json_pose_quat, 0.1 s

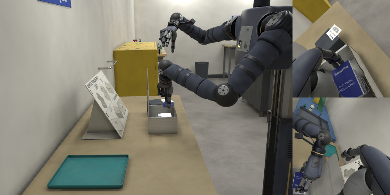R 440 -200 396, 17 30 -94, 47 81 34, 96, tips 15 -12 123, 23 106 124, 6 106 125, -10 40 66, -22 39 59. L 468 -69 131, 0 0 -100, 11 99 0, 77, tips 15 0 125, 24 -91 125, 7 -91 125, -10 -41 62, -21 -40 55. Base. Camera 679 1260 508, -7 -97 -25, -100 8 -3
{"right": {"position": [0.440, -0.200, 0.396], "rotation": [0.044, 0.253, 0.951, 0.169], "gripper": 0.096, "thumb": [0.015, -0.012, 0.123], "index": [0.023, 0.106, 0.124], "middle": [0.006, 0.106, 0.125], "ring": [-0.010, 0.040, 0.066], "little": [-0.022, 0.039, 0.059]}, "left": {"position": [0.468, -0.069, 0.131], "rotation": [0.000, -0.053, -0.999, 0.002], "gripper": 0.077, "thumb": [0.015, 0.000, 0.125], "index": [0.024, -0.091, 0.125], "middle": [0.007, -0.091, 0.125], "ring": [-0.010, -0.041, 0.062], "little": [-0.021, -0.040, 0.055]}, "base": [0.000, 0.000, 0.000]}

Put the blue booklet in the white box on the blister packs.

{"right": {"middle": [0.005, 0.106, 0.125], "little": [-0.021, 0.039, 0.060]}, "left": {"position": [0.473, -0.073, 0.126], "rotation": [0.000, -0.052, -0.999, 0.002], "gripper": 0.062, "thumb": [0.015, -0.005, 0.125], "index": [0.024, -0.089, 0.125], "middle": [0.007, -0.090, 0.125], "ring": [-0.010, -0.040, 0.062]}}
